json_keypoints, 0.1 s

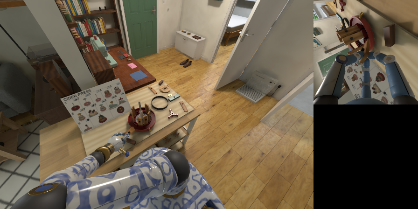R 405 87 152, 48 -66 -58, 35 75 -56, 10, tips 0 -13 147, 11 7 146, -10 7 146. Base. Camera 5 108 855, 55 -36 -75, -55 -83 0
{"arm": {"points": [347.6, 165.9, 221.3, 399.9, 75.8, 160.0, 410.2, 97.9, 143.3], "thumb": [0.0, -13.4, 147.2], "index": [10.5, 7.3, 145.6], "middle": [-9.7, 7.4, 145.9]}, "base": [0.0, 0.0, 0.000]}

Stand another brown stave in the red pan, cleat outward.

{"arm": {"points": [359.2, 153.5, 238.0, 408.5, 72.0, 164.3, 419.4, 87.5, 157.1], "thumb": [0.0, -0.1, 140.6], "index": [8.8, -1.3, 142.7], "middle": [-6.3, -0.9, 142.7]}}
